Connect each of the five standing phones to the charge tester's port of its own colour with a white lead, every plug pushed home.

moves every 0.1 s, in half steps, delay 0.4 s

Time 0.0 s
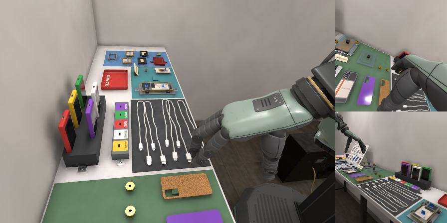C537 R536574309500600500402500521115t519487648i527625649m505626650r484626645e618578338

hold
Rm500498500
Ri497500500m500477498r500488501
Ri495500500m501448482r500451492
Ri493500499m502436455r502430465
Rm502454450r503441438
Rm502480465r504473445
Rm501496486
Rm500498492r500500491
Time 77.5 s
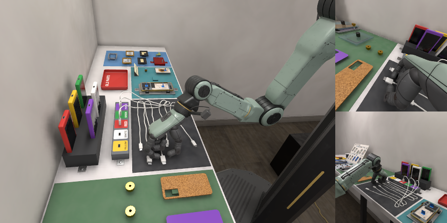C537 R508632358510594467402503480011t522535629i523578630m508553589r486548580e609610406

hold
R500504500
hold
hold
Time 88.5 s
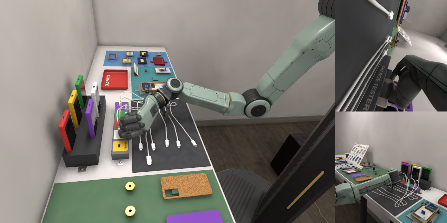C537 R465619376408535483514489402001t520542629i525571632m508554576r486552568e597607413

hold
R500508500t506520490i504480487
R500504500t502507497i501493496
Rt500499500i501500500
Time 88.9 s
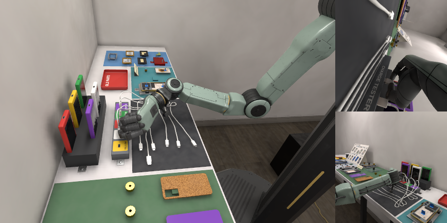C537 R465619376408535483514489402001t520542629i525571632m508554576r486552568e597607413

R498502499i500501500
R500496500t500499500i500501500
R500488500502498501500t500498500i499502500
R498482499505498504500t500497500i500503500m500500501
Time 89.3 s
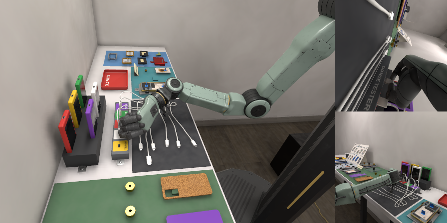C537 R465620376408535483514489402002t520541629i524571632m508554576r486552568e597607413

R494480498505498504500t501498500m500499506r500498505
R491484495504498501500m500498509r500497508
R490490497504500501500t501500500i499500499m500498509r500497508
Rm500500507r500499506
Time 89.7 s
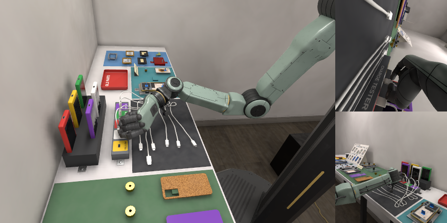C537 R465617376408534483515491401006t520539629i524574632m508554577r486552568e597607413

Ri500500499r500499504
R500500500t501500500r500500503
Rm500500502
Rt501502500i500498500
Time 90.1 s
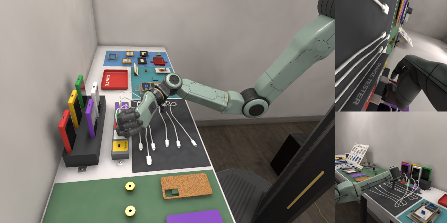C537 R463615376407534484515494401005t521538629i524574631m508551587r486549577e595606413

Rt500505499i500495500m500500501
Rt500505500
Ri501495500
Rt500502500i501495500
Rt500503500i501495500
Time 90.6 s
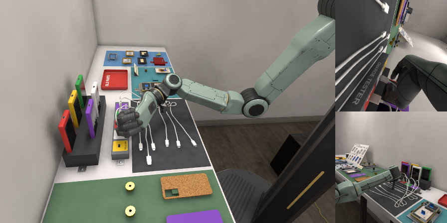C537 R463615376407534484515494401003t522540629i524572631m508552590r486549579e595606413

Rt500503500i500495500
Rt500504500i500495500
Rt500504500i500495499
R500504500t500505499i501495498
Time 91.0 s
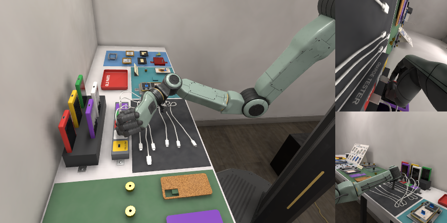C537 R463615376407534484515494401000t522544629i525566631m508552590r486549579e595606413

R500510500t500502499i500498499
R501514498t502512493i503488493m500500498r500500498
R503516497t504522485i505479484m500500496r500500496
R502516501t506529478i507473477
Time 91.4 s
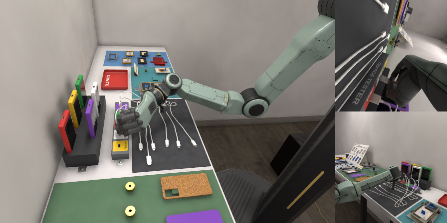C537 R463615376407534484515494401000t522546630i525563632m508552590r486549579e595606413

R500516503t505528480i506474479m500500496r500500497
R500516500m500500496r500500497
R501518496i506475481m500500496r500500497
R501518498m500500496r500501497
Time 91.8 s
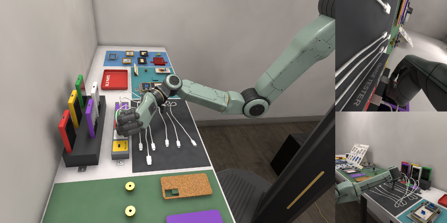C537 R464616375407533484515494401000t523549628i525561629m508552586r486549576e595606413

R500518503m500500496r500501497
R499520502m500500496r500501497
R500520497r500501497
R501520498m500501498r500501497
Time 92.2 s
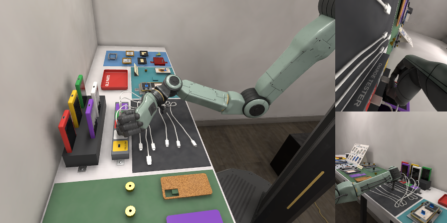C537 R464616375407533484515494401000t522549628i525562629m508552581r486549573e595606412

R500518503m500501498r500501498
Rm500502498r500501499
R500512500
R500508500
